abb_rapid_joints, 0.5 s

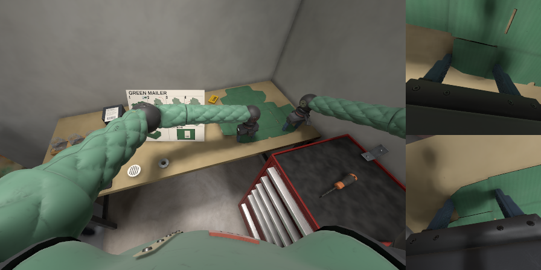R joints 66 62 -94 79 86 -62 4, 769 -584 15, -1 6 -100, -23 97 6, 81. L joints 65 0 -97 74 66 -74 -88, 700 -282 15, 1 -6 -100, 23 -97 6, 81. Torso joints 887. Base. Head -2 52. Camera 140 -10 789, 61 -2 -79, -4 -100 0
T_ROB_R: MoveAbsJ [65.7,61.6,-94.2,78.6,86.4,-62.0,4.2], vmax, fine, tool0;
T_ROB_R: g_MoveTo 81.1;
T_ROB_L: MoveAbsJ [64.7,-0.4,-96.6,74.0,66.5,-73.8,-88.2], vmax, fine, tool0;
T_ROB_L: g_MoveTo 81.2;
Set_torso [887.5];
Set_base [0.0,0.0,0.0];
Set_head [-2.0,52.0];

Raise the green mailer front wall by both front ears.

T_ROB_R: MoveAbsJ [68.7,62.2,-96.7,85.3,73.6,-65.2,15.9], vmax, fine, tool0;
T_ROB_R: g_MoveTo 80.0;
T_ROB_L: MoveAbsJ [67.6,-5.4,-98.2,68.7,70.7,-82.9,-89.0], vmax, fine, tool0;
T_ROB_L: g_MoveTo 80.0;
